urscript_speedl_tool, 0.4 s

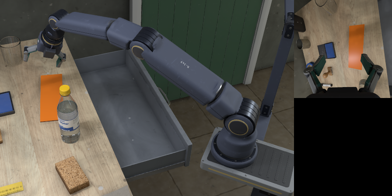R -325 883 1143, -39 88 25, 92 35 20, 96. Camera 1931, 2 67 74, 100 -3 0

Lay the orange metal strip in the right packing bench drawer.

speedl(in_tool([-0.029, 0.049, 0.184, 0.02, 0.04, 0.08]), a=5)
rq_move(0)
